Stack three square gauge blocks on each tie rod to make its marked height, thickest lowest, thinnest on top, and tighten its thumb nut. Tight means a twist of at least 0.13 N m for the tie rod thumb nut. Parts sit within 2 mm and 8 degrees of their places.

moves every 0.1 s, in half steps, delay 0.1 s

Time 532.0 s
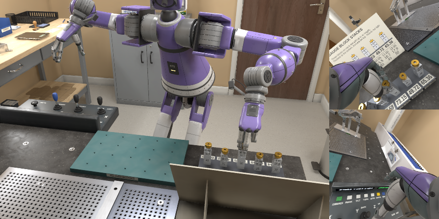C529 R400607556500600500427500432096t515488623i521606624m504606625r487607622e399584643 L564646446501600501546499589013t515469624i524440626m507440625r490457555e622592525

L498502500500584500500
L498502502500588500500
L500502502500594500500
L500502502500602500500
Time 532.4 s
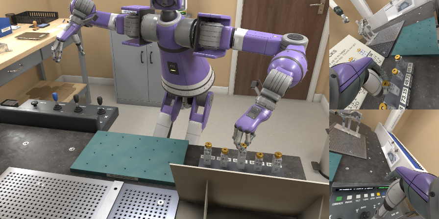C529 R400607556500600500427500432096t515488623i521606624m504606625r487607622e399584643 L564646446500600500590500543013t515469624i524440626m507440625r490457555e619590517

L500502502502606500500
L500502502502604500500
L500502502500604500500
L500500502500604500500e431484427
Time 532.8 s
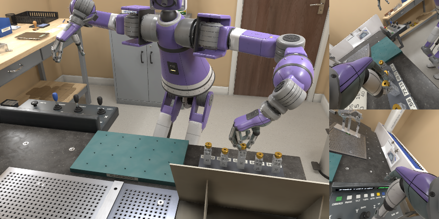C529 R400607556500600500427500432096t515488623i521606624m504606625r487607622e399584643 L564646446500600500594500467013t515469624i524440626m507440625r490457555e607586500

L500500502500606498500
L500500500500604498500
L500502500500604498500t502488497i499508497e435484455
L500502502500596498500t501487496
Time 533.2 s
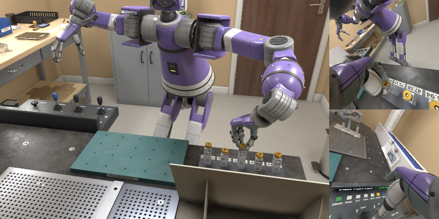C529 R400607556500600500427500432096t515488623i521606624m504606625r487607622e399584643 L564646446499600500543500410013t515469624i524441626m507441625r490457555e592583488

L502500500500562498500t501486496i498509497
hold
hold
Lt501488496i499508497m500503498
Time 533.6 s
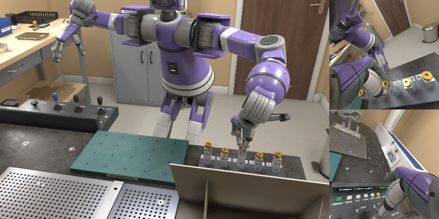C529 R400607556500600500427500432096t515488623i521606624m504606625r487607622e399584643 L564646446500600500507500400014t515469624i523441626m507441625r490457555e589582486

Lt501492498i499505498m500502499
Lt500497500i500502500m500501500
L500500500500498500500t500501500i499500500m500500501
L500500500500494500500t500501500i500499500m500499500
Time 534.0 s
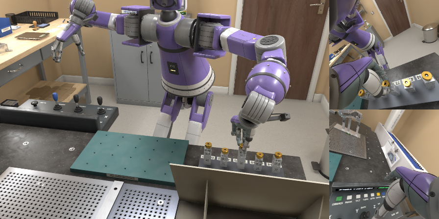C529 R400607556500600500427500432096t515488623i521606624m504606625r487607622e399584643 L564646446500600500507500400015t515470625i524440626m507440625r490457555e589582486

L502502500500486500500t500502500i500498500m500498500
L500502500500452500500t500502500i500497500m500497500
L500500500500414500500t501505500i500493500m500493500r500501502
L502500500500398500500t501503500r500501505e558502541
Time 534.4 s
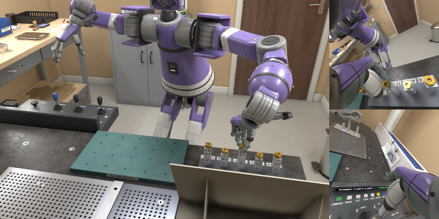C529 R400607556500600500427500432096t515488623i521606624m504606625r487607622e399584643 L564646446501600500533500406020t514472625i524437626m507437626r490457555e593584489

L502500500500394500500r500502508
L498498500498396500500t500499500r500502506
L498500502498396500500r500501505
L500498500498394502500r500500503
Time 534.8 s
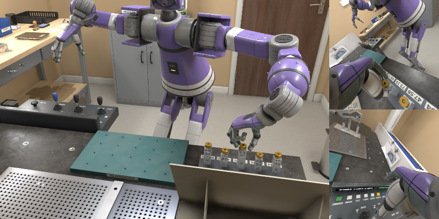C529 R400607556500600500427500432096t515488623i521606624m504606625r487607622e399584643 L564646446502600500591498458028t515475625i524432626m507432626r490460563e609586502

L500498500498394502500
L500500500498396502500e549528586
L498500500498398502500r500500501
L498498500498404502500
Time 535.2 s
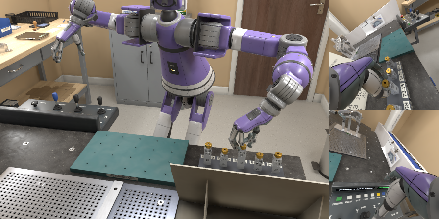C529 R400607556500600500427500432096t515488623i521606624m504606625r487607622e399584643 L565647446501600501594498535027t515474625i524432626m507432626r490460565e620591519

L498498500498412500500
L498500500500416500500e510506528
L498500500500418500500
L498500500498416500500
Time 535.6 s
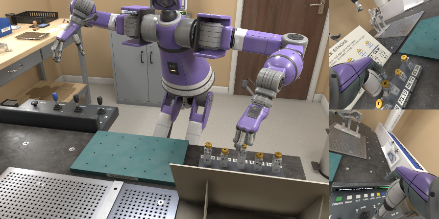C529 R400607556500600500427500432096t515488623i521606624m504606625r487607622e399584643 L564646446501600502551498586027t515474625i524432626m507432626r490460566e622592525

L498500500498412500500
L500498498500406500500
L500500498500402500500
L500500498500396498500
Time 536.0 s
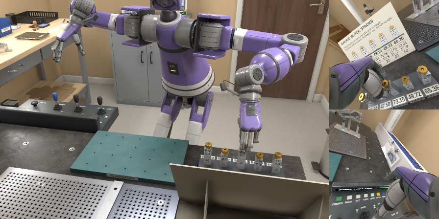C529 R400607556500600500427500432096t515488623i521606624m504606625r487607622e399584643 L564646446499600501485499599027t515474625i524432626m507432626r490460566e619589517

L500500500502396498500
L498500500502394498500e436476410
L498502500502394498500
L500498498502394498500
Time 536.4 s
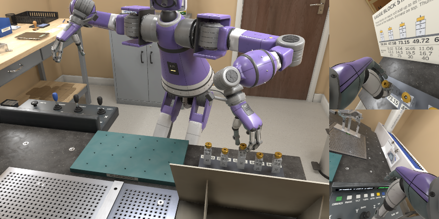C529 R400607556500600500427500432096t515488623i521606624m504606625r487607622e399584643 L564646446498600499419499559027t515474625i524432626m507432626r490460566e606585499

L500502502502394498500e434488441
L498500502502394500500
L498498500502426500500
L498500500504468499500
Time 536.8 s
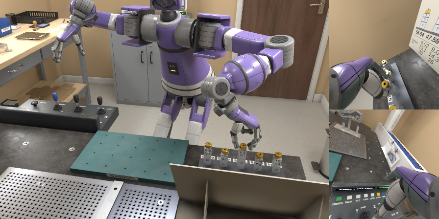C529 R400607556500600500427500432096t515488623i521606624m504606625r487607622e399584643 L564646446499600499401499486027t515474625i524432626m507432626r490460566e594584489

hold
L500500502
Lt500498500i500503500m500502500
L500500500500502500500t500494500i500506500m500506500
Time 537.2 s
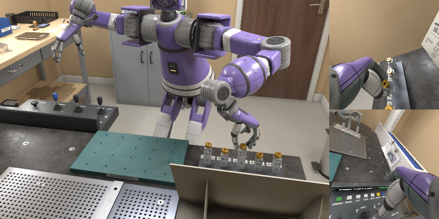C529 R400607556500600500427500432096t515488623i521606624m504606625r487607622e399584643 L564646446500600500402500479027t515474625i524432626m507432626r490460566e594584489

Li500507500
L500500500500504500500t500495500i500507500m500506500
L500500502500506500500t500500499i500507500m500506500
L500500502500506500500t500497499i500503499m500502499
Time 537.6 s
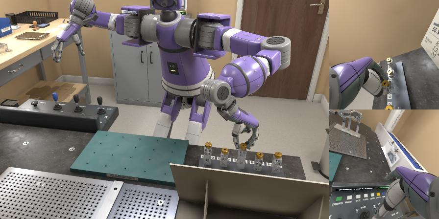C529 R400607556500600500427500432096t515488623i521606624m504606625r487607622e399584643 L564646446500600500402500481017t515470625i524439626m507438626r490460566e594584489

L500500500500508500500t500491497i499504498m499503498r500500499
L500500500500538500500t501485496i499505497m499504497r500500497
L500500500500576500500t501483495i498507497m499506497
L500500502500598500500t501485496r500500497
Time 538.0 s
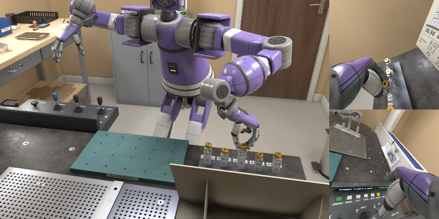C529 R400607556500600500427500432096t515488623i521606624m504606625r487607622e399584643 L564646446500600500400500503015t516469624i524440625m506439625r490460564e598585493

L500500502500604500500r500500497
L500500500500606500500t500486496i499508498
L502500500500604502500r500500497
L502500502500606502500
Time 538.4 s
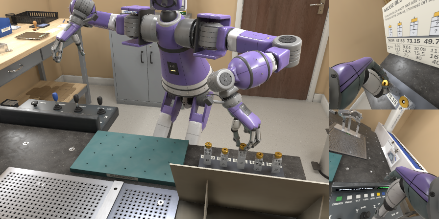C529 R400607556500600500427500432096t515488623i521606624m504606625r487607622e399584643 L564646446500600501432499573014t516468624i524439626m506439625r490460561e612587507

L500500502498606502500r500499497e552520589
L500500500498604502500
L500500500500602502500
L502500500500596502500r500499498
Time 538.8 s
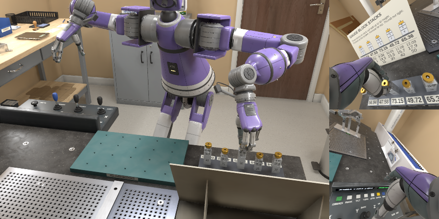C529 R400607556500600500427500432096t515488623i521606624m504606625r487607622e399584642 L564646446500600501504499600014t515468624i524440626m505439625r490459558e621590523

L502500500500586502500
L502500500500582502500
L502500500500582502500
L500500498498582502500
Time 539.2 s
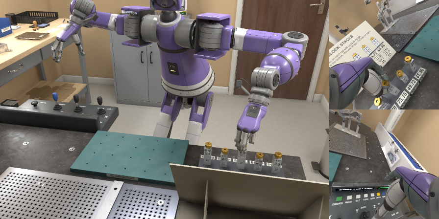C529 R400607556500600500427500432096t515488623i521606624m504606625r487607622e399584643 L564646446501600501564498577014t515468624i524439626m505439625r490458556e622589524

L500500498500586502500
L500500498500594500500
L500500498500602500500
L500500498502606500500
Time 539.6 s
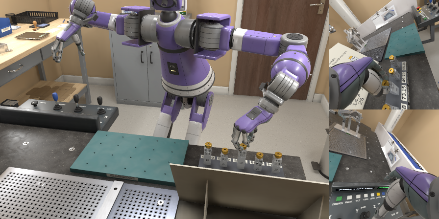C529 R400607556500600500427500432096t515488623i521606624m504606625r487607622e399584642 L564646446501600500598499519014t515468624i524440626m506439625r490458556e616588512

L500500498502608500500e436486413
L498500498500606500500
L498500498500606500500
L498500500502606498500e424490430
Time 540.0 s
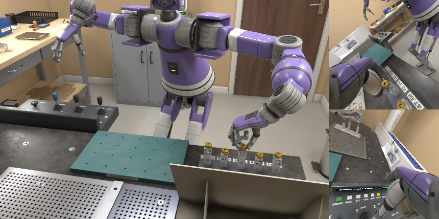C529 R400607556500600500427500432096t515488623i521606624m504606625r487607622e399584643 L564646446500600499582500443014t515468624i524440626m506439625r490458556e602587495

L498500500502606498500
L498500500500606498500
L498500500502588498500e455494471
L498498500501546496500
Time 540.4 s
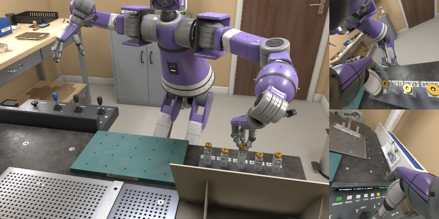C529 R400607556500600500427500432096t515488623i521606624m504606625r487607622e399584643 L564646446499600499518499402014t515468624i524440626m506440625r490458556e590585486

Lt500486496i498509497m501504499r500499500
L500500500
hold
Lt500492498i499505498m500503499
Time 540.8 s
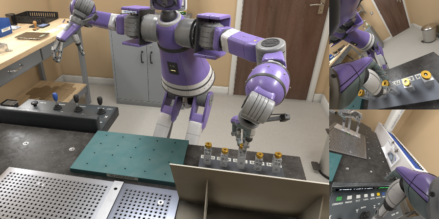C529 R400607556500600500427500432096t515488623i521606624m504606625r487607622e399584643 L564646446500600500506500400014t515468624i524440626m506439625r490457556e589585486

L500500500500498500500t501499500i500501500m499501500r500501500
L500500500500496500500t501501500i500499500m499500500
L500500500500494500500t501501500i500498500m500498500
L500500500500474500500t500502500i500497500
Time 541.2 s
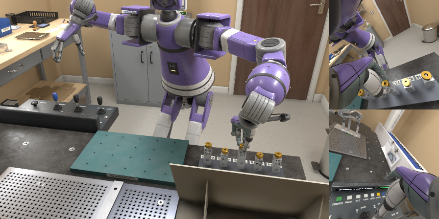C529 R400607556500600500427500432096t515488623i521606624m504606625r487607622e399584643 L564646446500600500508500400016t515470625i524439626m506438626r490458556e589585486

L500500500500436500500t500502500i500497500m500497500
L500500500500406500500t500505500i500493500m500495500r500501503e548504533
L502500500500396500500t500503500i499495500r500501505
L502498500500394500500r500501505
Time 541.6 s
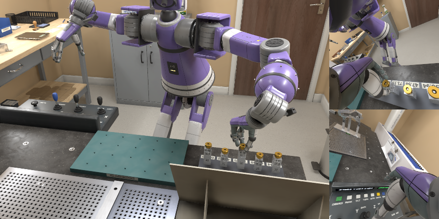C529 R400607556500600500427500432096t515488623i521606624m504606625r487607622e399584643 L564646446501600500557499418025t515473625i524433626m506434625r490458558e598586492

L500498502500394502500r500501506
L500500502498392502500r500501505
L500500502498394500500i500501500
L500500500500394500500r500500502
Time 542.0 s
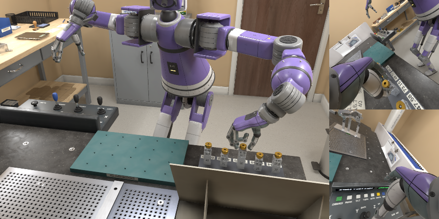C529 R400607556500600500427500432096t515488623i521606624m504606625r487607622e399584643 L564646446502600500599498485027t515474625i523432626m506432625r490460565e613588508

L500498500498398502500e543512579
L500498500498402502500
Re498502500 L498498500498410502500e526510554
L498500502498416500500
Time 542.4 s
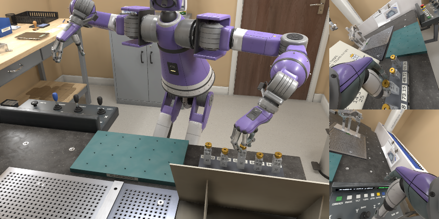C529 R400607556500600500427500432096t515488623i521606624m504606625r487607622e399584642 L564646446501600502582498557027t515474625i523433626m506432625r490460566e621590522

L498500500498420500500
L500500500500420500500
L500500500500416500500
L498500500498408500500
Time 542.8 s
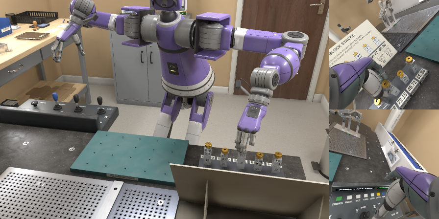C529 R400607556500600500427500432096t515488623i521606624m504606625r487607622e399584642 L564646446500600502535498594027t515474625i523433626m506432625r490460566e622589524

L498498498498402500500
L500498498500396498500
L500500498500394498500
L500502500500394498500e445492414
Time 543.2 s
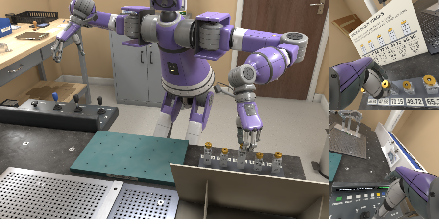C529 R400607556500600500427500432096t515488623i521606624m504606625r487607622e399584642 L564646446499600500462499592027t515474625i523433626m506432625r490460566e615588511

L500502500502394498500
L500500500502394498500e429484419
L500502502504396499500
L500496500502394500500
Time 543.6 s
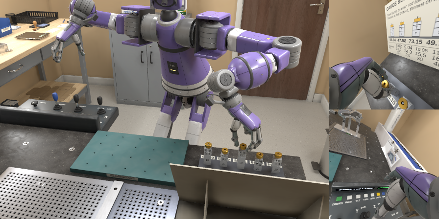C529 R400608556500600500427500432096t515488623i521606624m504606625r487607622e399584643 L564647446499600499407499537027t515474625i523433626m506432625r490460566e602586495

L498500502503400497500
L498500502503438497500
L500500500502480500500
hold
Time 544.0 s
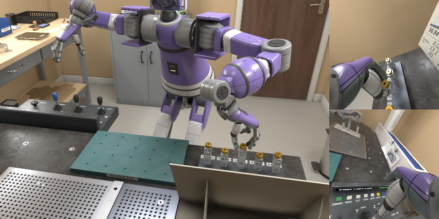C529 R400607556500600500427500432096t515488623i521606624m504606625r487607622e399584642 L564646446500600500402500480027t515474625i523433626m506432625r490460566e594586489

hold
L498500500500502500500t500496500i500504500m500503500
L498500500500504500500t500494500i500507500m500505500
L500500500500504500500m500505500
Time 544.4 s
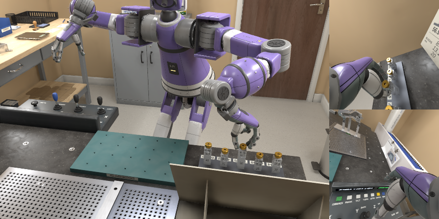C529 R400607556500600500427500432096t515488623i521606624m504606625r487607622e399584643 L564646446500600500402500480024t515473625i523434626m506434625r490460566e594586489

L500500502500504500500t500495500i500507500m500505500
L500500502500506500500t500500499i500502500m500505500
L500500500500516500500i500502499m500506500
L500500500500550500500t500494498i499505498m500502499
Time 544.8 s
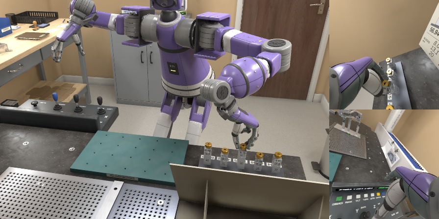C529 R400607556500600500427500432096t515488623i521606624m504606625r487607622e399584643 L564646446500600500401500485017t515471625i524439627m506439626r490460566e595586490

L498500500500584500500t501488498i499508498m500503498r500500498
L500500500500602500500t501484496i499510497m500504497r500500497
L500500500500604502500t501484496i498511497m500506497
L500500500500604502500r500500497
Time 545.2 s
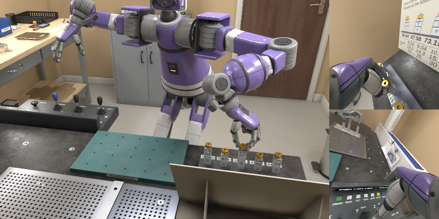C529 R400607556500600500427500432096t515488623i521606624m504606625r487607622e399584643 L564646446500600500412500547014t516468624i524440626m506440625r490460564e607587500

L500500500500604500500i498510497r500500497
L500500500500604500500
L500502500500604502500r500500497e547508584
L500502500500598502500
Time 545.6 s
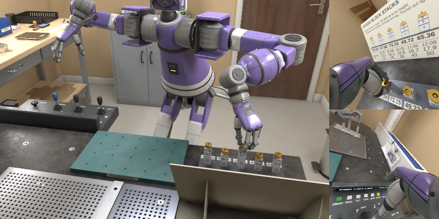C529 R400607556500600500427500432096t515488623i521606624m504606625r487607622e399584642 L564646446500600501472499596013t515468625i524440626m506440625r490460560e619589517

L498502500500594502500
L498502500500586502500r500499498
L500502500500584502500e510502516
L500502500500582502500
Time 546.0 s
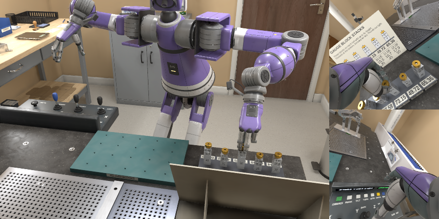C529 R400607556500600500427500432096t515488623i521606624m504606625r487607622e399584642 L564646446500600501540499592013t515468624i525440626m506439625r490459558e622589525

L500502500500580500500r500499499
L498500500498582500500
L498500500500586500500
L498502500500598500500r500499499
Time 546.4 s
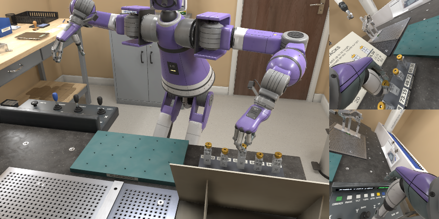C529 R400607556500600500427500432096t515488623i521606624m504606625r487607622e399584643 L564646446501600500585499552013t515468625i525440626m506440625r490458557e620589519

L498502500500606500500
L498500500500608500500
L498500500502606500500
L498502500502604500500e429488419
